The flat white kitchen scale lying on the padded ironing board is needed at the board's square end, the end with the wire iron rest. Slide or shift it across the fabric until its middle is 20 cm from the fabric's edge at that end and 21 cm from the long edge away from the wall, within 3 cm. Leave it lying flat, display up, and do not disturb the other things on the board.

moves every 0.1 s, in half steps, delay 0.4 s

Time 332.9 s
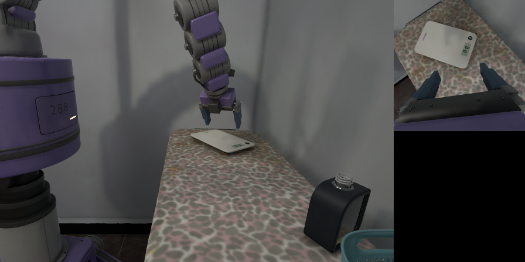C517 R525550437526584548591495459094e488444396

hold
hold
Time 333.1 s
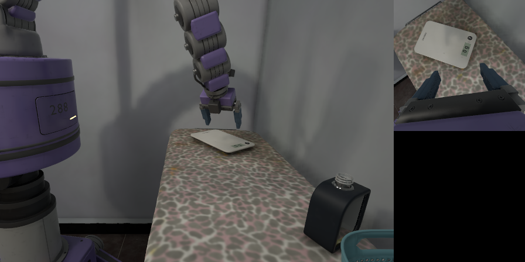C517 R525550437526584548591495459094e488444395

hold
hold
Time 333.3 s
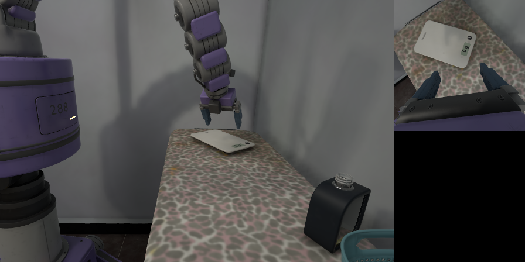C517 R525550436526584548591495459094e488444395

hold
hold
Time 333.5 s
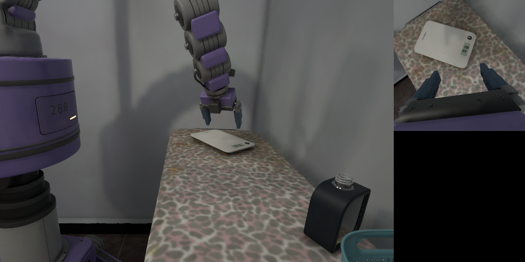C517 R526550436526584548591495459094e488444395

hold
hold
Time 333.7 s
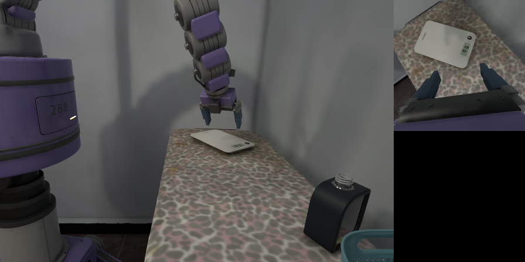C517 R526550436526584548591495459094e488444395

hold
hold
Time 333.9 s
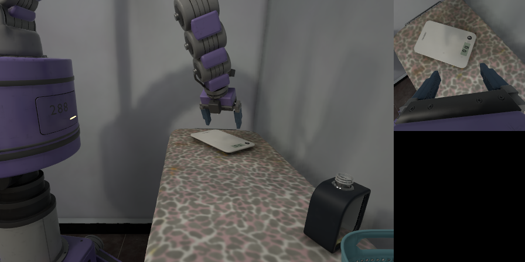C517 R526550436526584548591495459094e488444395

hold
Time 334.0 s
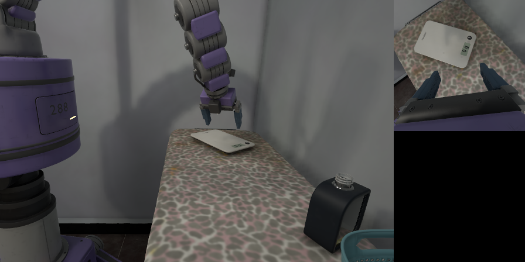C517 R526550436526584548591495459094e488444395

hold
hold
hold
hold
hold
hold
hold
hold
hold
hold
R502502498
done
